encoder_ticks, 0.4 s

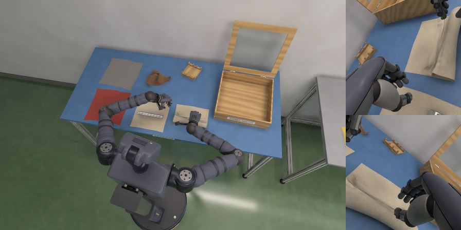R joints 75 48 -91 121 24 -68 81, 551 -133 950, 27 5 -96, 96 10 27, 18, tips 15 30 124, 21 63 125, 4 63 126, -12 64 122, -28 66 110. L joints 70 36 -72 95 64 -63 20, 589 79 950, -3 -1 -100, -78 63 2, 18, tips 15 -30 125, 21 -63 125, 4 -64 125, -13 -64 122, -27 -66 109. Torso joints 702. Base. Camera -147 -277 2341, 43 18 -88, 33 -94 -4
2902,2599,1016,3430,2316,1269,2966,18,15,30,124,21,63,125,4,63,126,-12,64,122,-28,66,110,2842,2455,1234,3134,2778,1334,2270,18,15,-30,125,21,-63,125,4,-64,125,-13,-64,122,-27,-66,109,702,0,0,2048

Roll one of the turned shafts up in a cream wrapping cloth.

2874,2589,1006,3478,2224,1219,3010,19,15,30,125,21,63,125,4,63,126,-13,63,122,-28,66,109,2843,2493,1233,3139,2847,1368,2138,18,15,-30,125,22,-63,126,4,-63,125,-12,-64,122,-27,-66,109,703,0,0,2048
